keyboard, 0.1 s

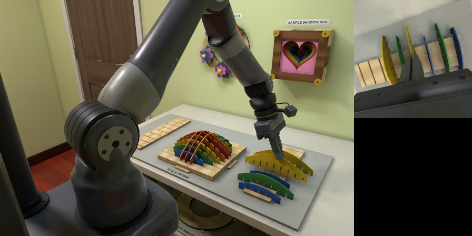R 294 423 693, 29 93 -24, -64 0 -77, 2. Base. Camera 518, -2 38 92, 100 5 0

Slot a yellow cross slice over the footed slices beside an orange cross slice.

> a6 r15 w5 q3 x2
